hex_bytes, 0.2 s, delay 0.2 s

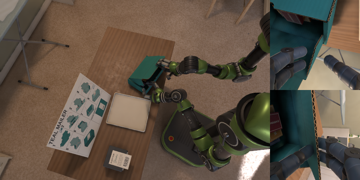R 135 983 564, -74 44 51, -36 -90 25, 0, tips 0 -9 145, 12 6 146, -12 6 147. L 59 1058 445, -51 51 69, -68 25 -69, 26, tips 0 22 145, 12 -21 146, -12 -21 147. Base. Camera 1197, -1 93 37, 100 1 0

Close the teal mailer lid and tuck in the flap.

800800800800800800FFF8008008008008008008008008007D18677BC800800800C9C800800800800800800800800800800800800
